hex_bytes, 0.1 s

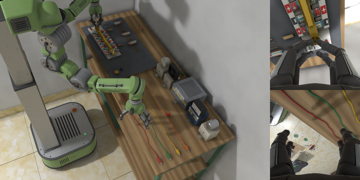R 70 1114 681, 6 99 -10, 92 -9 -38, 126, tips 18 -74 147, 18 74 147, -18 74 147, -18 -74 147. L -208 1129 1492, 0 100 0, -99 0 -17, 6, tips 18 11 146, 18 -12 147, -18 -11 146, -18 12 147. Base. Camera 1206, 5 78 62, 100 -6 0

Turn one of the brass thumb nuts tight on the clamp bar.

80080080080080080000080080080080080080080080080080080080080982C7FF8017FA536F31800800800800800800800800800800800800800800800
